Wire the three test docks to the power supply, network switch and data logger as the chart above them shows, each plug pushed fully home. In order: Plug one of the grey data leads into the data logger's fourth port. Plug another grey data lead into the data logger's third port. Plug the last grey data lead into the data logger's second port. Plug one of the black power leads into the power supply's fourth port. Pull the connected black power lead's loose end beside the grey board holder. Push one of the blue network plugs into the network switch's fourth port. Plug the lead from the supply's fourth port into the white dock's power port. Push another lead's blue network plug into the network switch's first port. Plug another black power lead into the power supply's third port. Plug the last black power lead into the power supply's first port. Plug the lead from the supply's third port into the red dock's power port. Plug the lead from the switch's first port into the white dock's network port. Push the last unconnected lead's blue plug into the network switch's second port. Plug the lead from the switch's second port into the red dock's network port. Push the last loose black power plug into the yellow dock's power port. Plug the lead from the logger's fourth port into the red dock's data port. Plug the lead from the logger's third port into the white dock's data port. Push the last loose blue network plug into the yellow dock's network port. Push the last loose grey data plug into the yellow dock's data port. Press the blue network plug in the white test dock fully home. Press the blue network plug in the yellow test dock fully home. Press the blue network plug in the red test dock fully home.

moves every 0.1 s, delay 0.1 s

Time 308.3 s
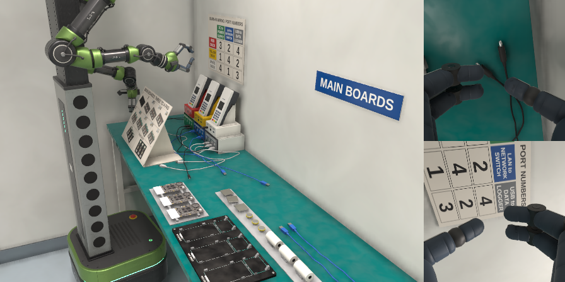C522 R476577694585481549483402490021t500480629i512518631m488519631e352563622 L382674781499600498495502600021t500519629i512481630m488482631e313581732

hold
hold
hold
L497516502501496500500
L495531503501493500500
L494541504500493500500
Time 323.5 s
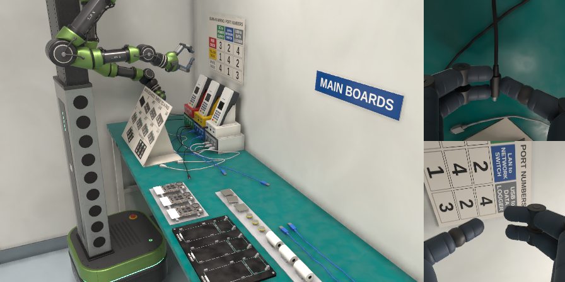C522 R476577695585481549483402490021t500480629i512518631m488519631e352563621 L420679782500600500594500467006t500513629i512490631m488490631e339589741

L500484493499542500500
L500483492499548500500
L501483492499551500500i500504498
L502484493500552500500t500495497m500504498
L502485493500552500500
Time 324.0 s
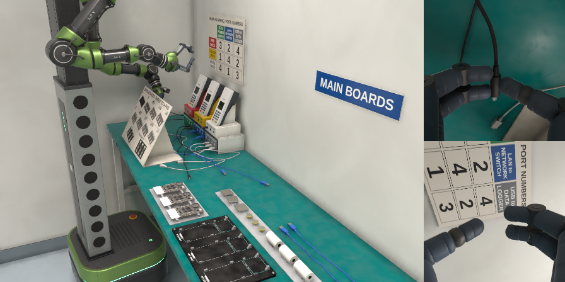C522 R476577694585481549483402490021t500480629i512518631m488519631e352563621 L420674779500600501564500423006t500513629i512490631m488490631e343590743

L502486493502552500500
L502488493505551497500
L503489493509550494500
L503491494511549491500
L504492494513549490500
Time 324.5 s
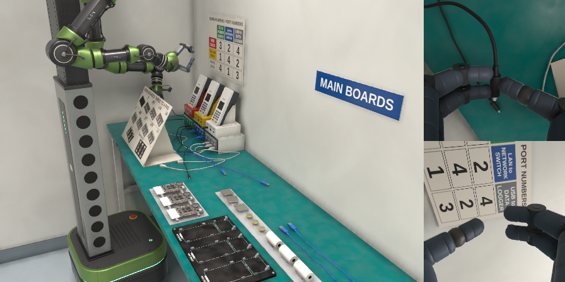C522 R476577695585481549483402490021t500480629i512518631m488519631e352563621 L421668776507600506487507401005t500513629i512490631m488490631e348591747

L504494495513549492500
L505494496513549494500t500496498
L506495498511550497500m500503498
L507497498510550499500
L508498498509551501500m500504498
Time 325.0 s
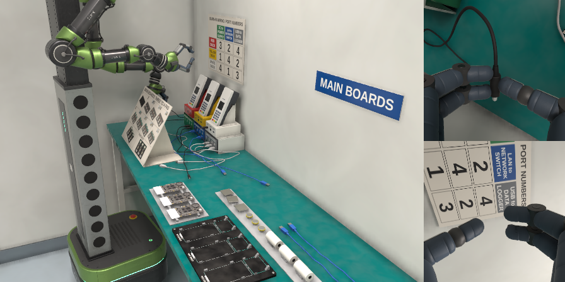C522 R476577694585481549483402490021t500480629i512518631m488519631e352563621 L423665775524596512427526437005t500513629i512490631m488490631e344590747

L509499498509551502500t500495498
L510500497509551503500
L510503497509551505500
L512506495508550508500i500505498
L515509495507550511500
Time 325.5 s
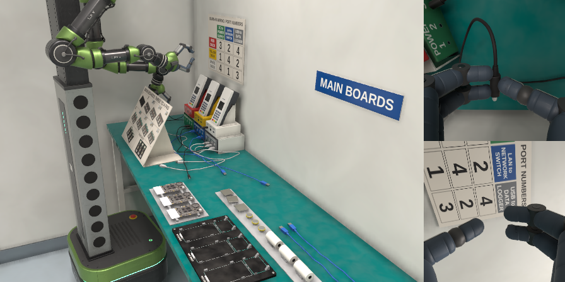C522 R476577695585481549483402490021t500480629i512518631m488519631e352563621 L427665774528596506404528498005t500512629i512490631m488491631e347591748

L518513493505549515500
L520518492504548518500
L522523490504547518500
L524528489504546515500
L527535490503541509500
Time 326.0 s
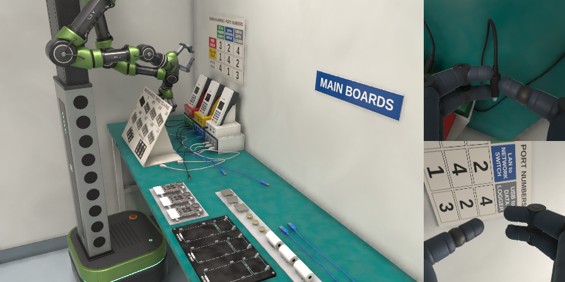C522 R476577695585481549483402490021t500480629i512518631m488519631e352563621 L435673771506600499428505569005t500512629i512490631m488491631e361590751

L531540494502534504500
L532537500501525500500
L531529506500517499500
L521517506
L511507504500504499500
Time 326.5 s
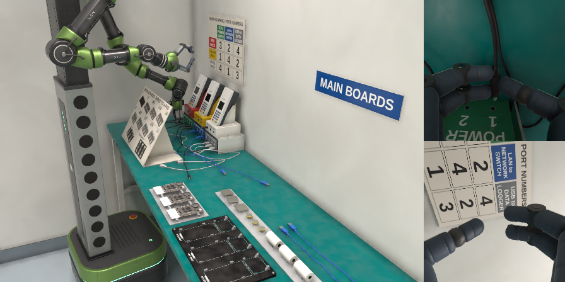C522 R476577694585481549483402490021t500480629i512518631m488519631e352563621 L447686769499600500462499592005t500512629i512490631m488490631e380586750

hold
Lt500497499i500504498m500503499
hold
hold
Lt500497498
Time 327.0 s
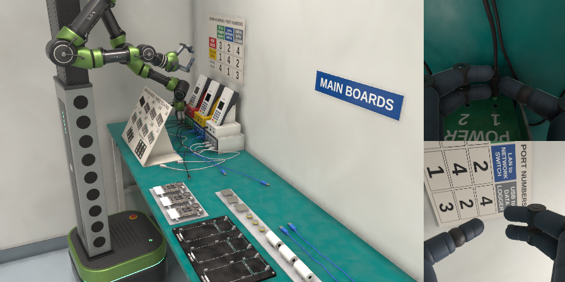C522 R476577694585481549483402490021t500480629i512518631m488519631e352563621 L450688770500600500465500594005t500513630i512490631m488490631e384585751

L500500501
L502500502500499499500
L504500504500499498500
L506499504
L506499503
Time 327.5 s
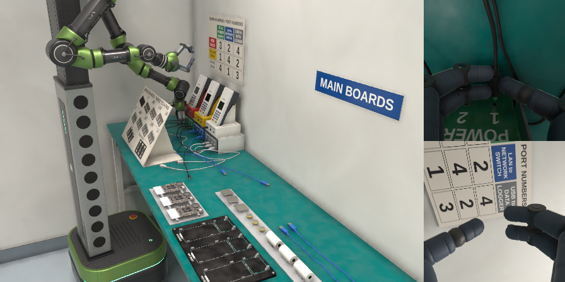C522 R476577694585481549483402490021t500480629i512518631m488519631e352563621 L451688771501600500464500593005t500513629i512490631m488491631e384584751

L506499502
L504499502
hold
hold
L501500501i500504497m500503498
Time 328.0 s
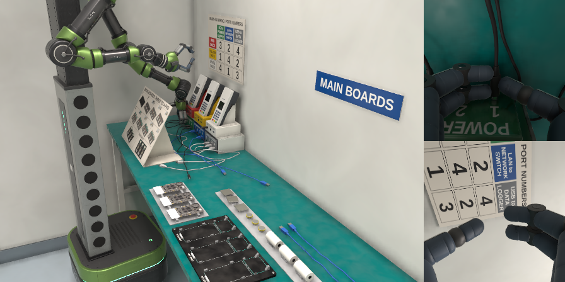C522 R476577694585481549483402490021t500480629i512518631m488519631e352563621 L452688772502600500464500593005t500513629i512490631m488490631e387584751

Lt500496498
Lm500504498
hold
L501499501500500499500t500492496i500507496m500506497
L503499502501500498500t500488492i500510493m500510494
L505498502501500497500t500487492i500511493m500511494
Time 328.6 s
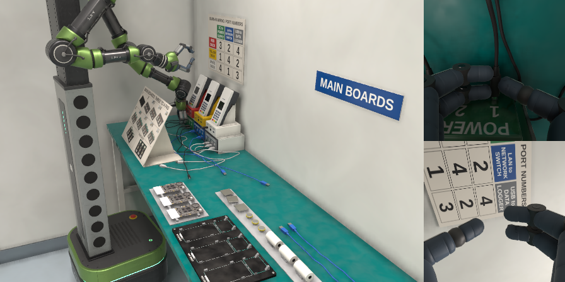C522 R476577694585481549483402490021t500480629i512518631m488519631e352563621 L453688772502600501464500593005t500512629i512490630m488491631e387583751

L507498503501500497500i500512493
L508498503501500497500m500511493
L509498504t500489494
L511498504
L512498505
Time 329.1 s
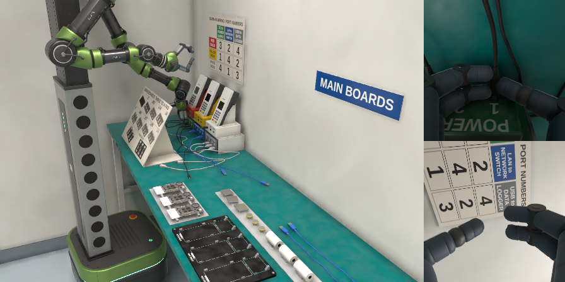C522 R476577694585480549483402490021t500480629i512518631m488519631e352563621 L453688773505600502464500593003t500511628i512490630m488491631e386584751

L512498505
Lt500489492i500511494
hold
hold
hold
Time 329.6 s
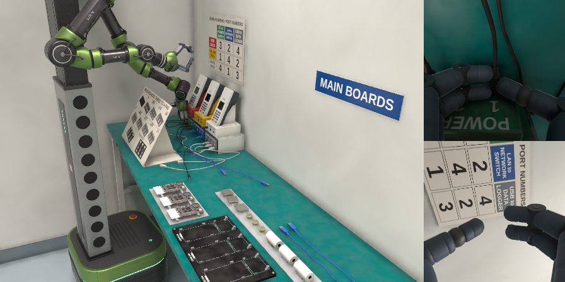C522 R475577694585480549483402490021t500480629i512518631m488519631e352563621 L454688773506600503465500593003t500510627i512490630m488490631e387583751

L505499502
L501500501
L499500500
L498500500
L498500500
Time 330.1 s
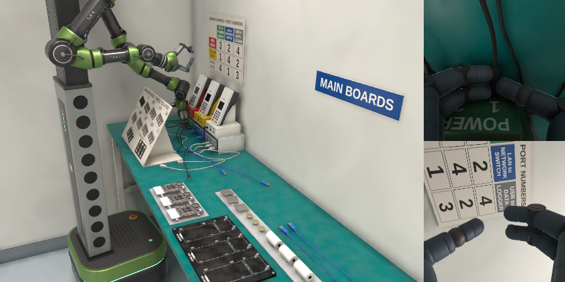C522 R476577694585481549483402490021t500480629i512518631m488519631e352563622 L454688773507600503465500594003t500510627i512490630m488490631e386584751

hold
hold
Lt500492495i500508495m500509495
Lt500497499i500503499m500503499
Lt500501500i500499500m500499500
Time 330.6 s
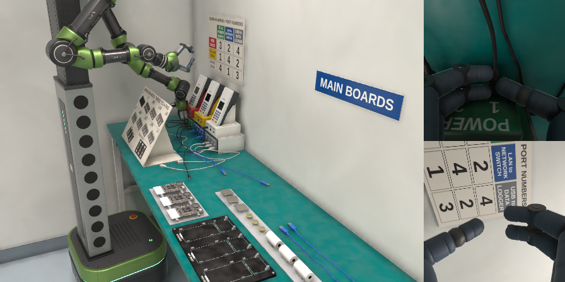C522 R476577694585481549483402490021t500480629i512518631m488519631e352563622 L454688773507600502464500593003t500510627i512490630m488490631e386584751

Lt500502500i500498500m500498500
Lt500503499i500497499m500497499
Lt500504500i500496500m500496500
Lt500508501i500493500m500492499
Lt500505502
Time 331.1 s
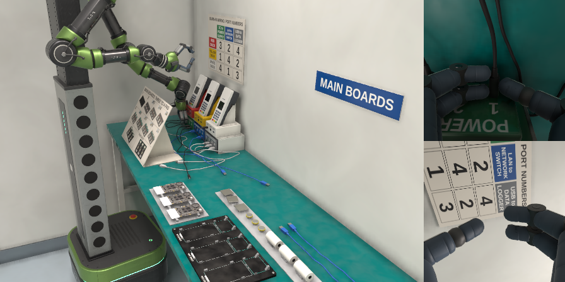C522 R476577694585481549483402490021t500480629i512518631m488519631e352563621 L454688773506600502464500593009t500514627i512487630m488487631e386584751

Li500496500m500496500
Lt500501501m500499500
L499499500
L496495499
L493490497
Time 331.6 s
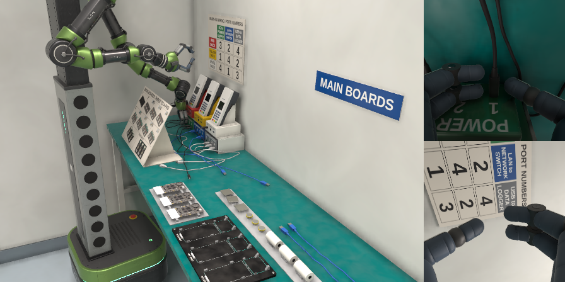C522 R476577694585481549483402490021t500480629i512518631m488519631e352563621 L454688773506600502464500593021t500519629i512481631m488481631e386584751

L487483495
L483479493
L486482494
hold
hold
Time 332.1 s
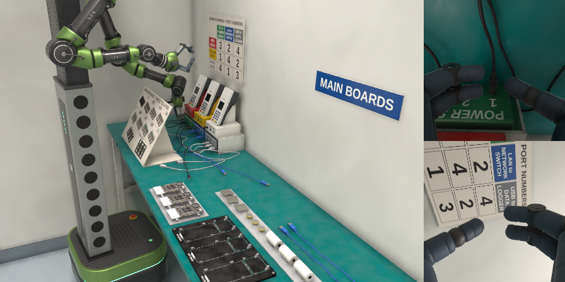C522 R476577694585481549483402490021t500480629i512518631m488519631e352563622 L449682771506600502464500593021t500519629i512481631m488481631e375587750

hold
hold
L489487495
L478473489
L470461484
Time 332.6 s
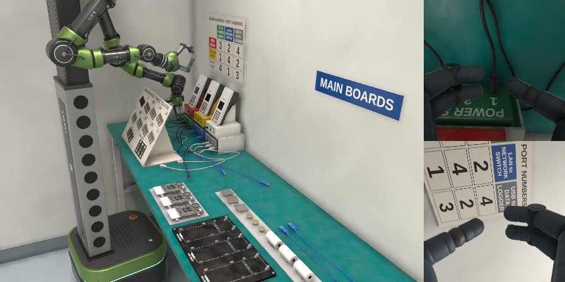C522 R476577695585481549483402490021t500480629i512518631m488519631e352563621 L448681770506600502464500593021t500519629i512481631m488481631e374588750

L469456483
L473458484
L479464487
L488477491
L494488496
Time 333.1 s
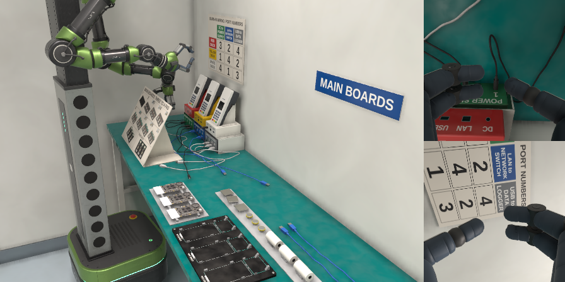C522 R476577694585480549483402490021t500480629i512518631m488519631e352563621 L437663763506600502464500593021t500519629i512481631m488481631e356590749

hold
hold
L500500500
hold
B500498500
B499492498
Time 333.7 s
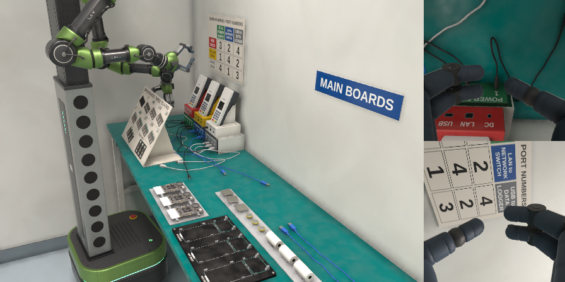C522 R476577694585481549483402490021t500480629i512518631m488519631e352563621 L436661763506600502464500593021t500519629i512481631m488481631e354591749

B499483496
B498473494
B498463493
B497455491
B497448489
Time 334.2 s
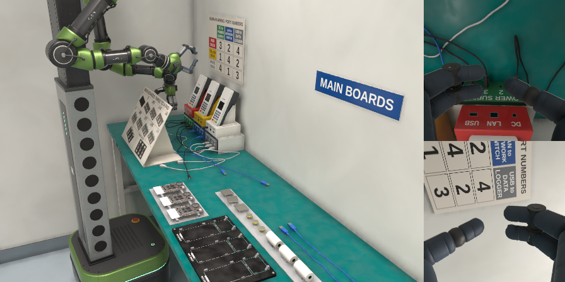C522 R481577683586481547483402491021t500480629i512518631m488519631e356563613 L443661751506600502466500594021t500519629i512481631m488481631e360591741

B496442488
B495438487
B495435486
B495433486
B495432486
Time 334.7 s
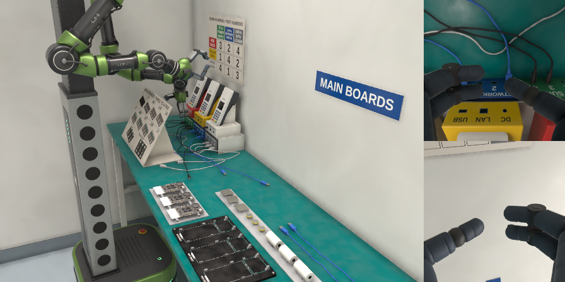C522 R496577649588481543483402491021t500480629i512518631m488519631e366563587 L460661719506600502470500595021t500519629i512481631m488481631e376591714

B495433486
B495436486
B496440487
B496445488
B497451490
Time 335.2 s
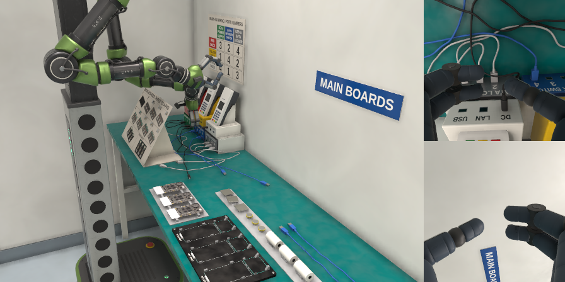C522 R509577612590481539482402492021t500480629i512518631m488519631e376563557 L476661685506600502475500597021t500519629i512481631m488481631e392591684

B497458491
B498467493
B498476495
B499485497
hold
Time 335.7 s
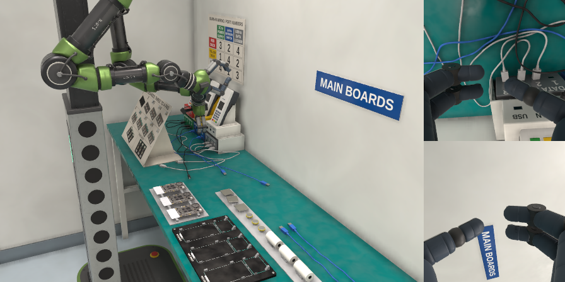C522 R515577592591481537482402492021t500480629i512518631m488519631e382563539 L484661666506600502477500597021t500519629i512481631m488481631e401591665

hold
hold
hold
hold
hold
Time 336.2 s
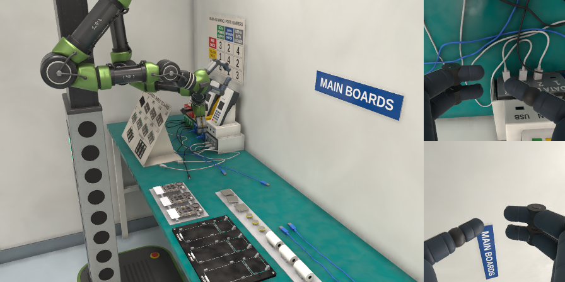C522 R515577593591481537482402493021t500480629i512518631m488519631e382563537 L484661666506600501478500597021t500519629i512481631m488481631e402591664

hold
hold
hold
hold
L497502489500513500500
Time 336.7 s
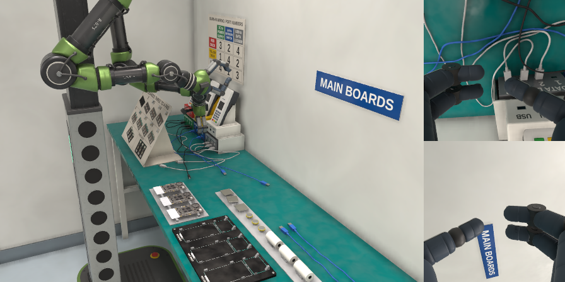C522 R515577592591481537482402493021t500480629i512518631m488519631e382563537 L485661666506600501478500597021t500519629i512481631m488481631e402591664

L494503476500526501500
L490506457500539502500
L487508445500545502500
L484511435500547502500
L483512431500548501500
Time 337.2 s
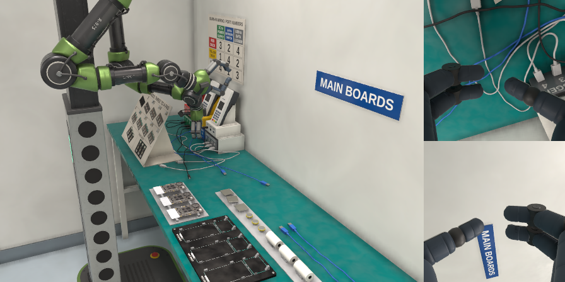C522 R515577593591481537482402493021t500480629i512518631m488519631e382563537 L482664652504600500521500598021t500519629i512481631m488481631e398591665

L482514430500548501500
L483516430500548502500
L484517433500547502500
L486518439500545502500
L488518452500540501500
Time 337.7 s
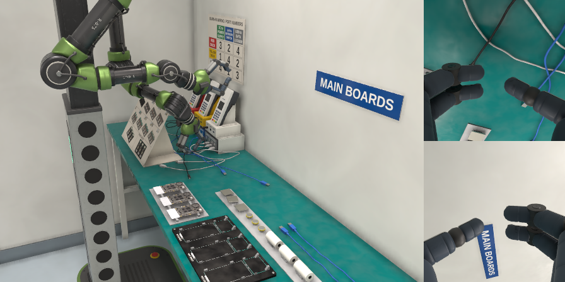C522 R515577593591481537482402493021t500480629i512518631m488519631e382563537 L476669625501600500574499567021t500519629i512481631m488481631e397591665

L492516466500533500500
L495511482499521500500
L498506493
L499502498499503500500
hold
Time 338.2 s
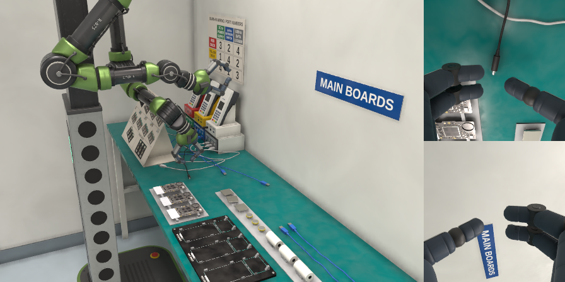C522 R515577592591481537482402493021t500480629i512518631m488519631e382563538 L473675611500600500595500530021t500519629i512481631m488481631e399591664

L500500500
hold
L501508500500502500500
L502524499500507500500
L503536498500509500500
L503541498
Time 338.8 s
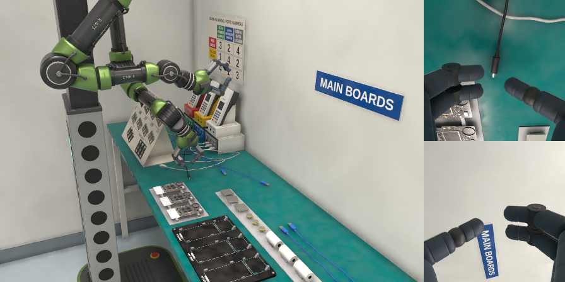C522 R515577592591481537482402493021t500480629i512518631m488519631e382563538 L473678611500600500596500528021t500519629i512481631m488481631e400591663

L502536498
L501529500
L500519500
L500510501
hold
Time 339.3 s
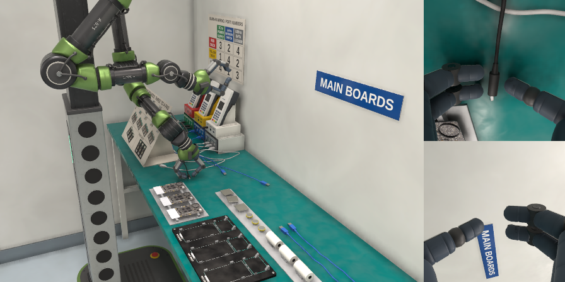C522 R515577592591481537482402493021t500480629i512518631m488519631e382563537 L474692610500600500598500522021t500519629i512481631m488481631e405590658

hold
Lt500501501
hold
Lt500497501i500504500m500504500
Lt500496501i500505500m500505500
Li500505500m500505500
L498501501500500501500t500495500i500505500m500505500
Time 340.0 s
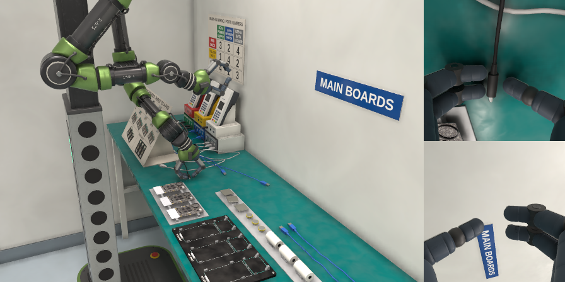C522 R515577592591481537482402493021t500480629i512518631m488519631e382563538 L474693610500600500598500522017t500518629i512484631m488484631e405590658

Lt500495500i500505500m500505500
Lt500495500i500505500m500505500
Lt500500501i500501500m500505500
Lt500499499i500501499m500501499
Lt500497498i500503498m500502498
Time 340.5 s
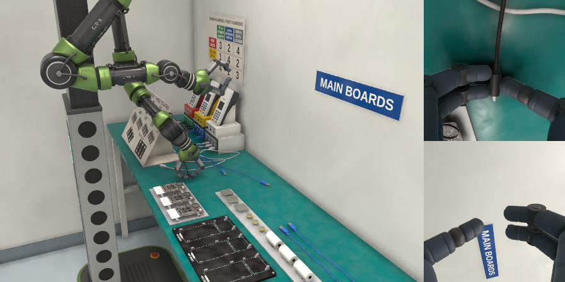C522 R515577592591481537482402493021t500480629i512518631m488519631e382563538 L474692610500600500598500522008t500514630i512488631m488490632e405590658

Lt500496497
L499501501t500495498m500503498
hold
hold
L499497501t500497499
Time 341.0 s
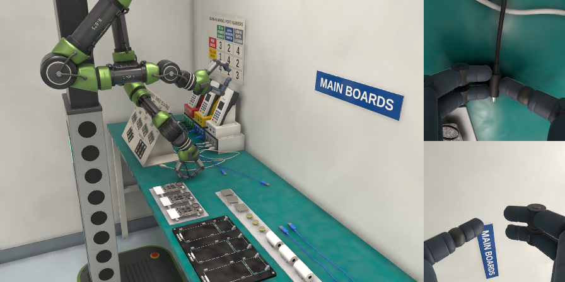C522 R515577592591481537482402493021t500480629i512518631m488519631e382563538 L474693610500600500598500522006t500513628i512489631m488489631e405590658

L499493501i500503498
L500487500
L500481500
L500476500
L500473500
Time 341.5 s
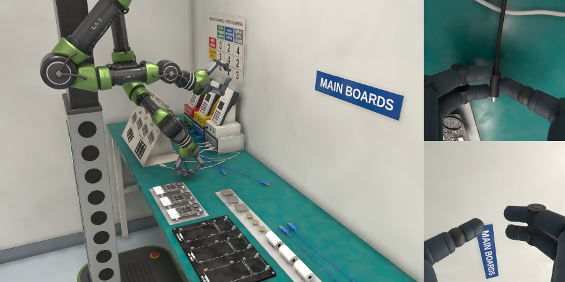C522 R515577592591481537482402493021t500480629i512518631m488519631e382563538 L474688611500600500598500522007t500513629i512489631m488489631e404590659

L499475500
L500478500
L499486501
hold
hold
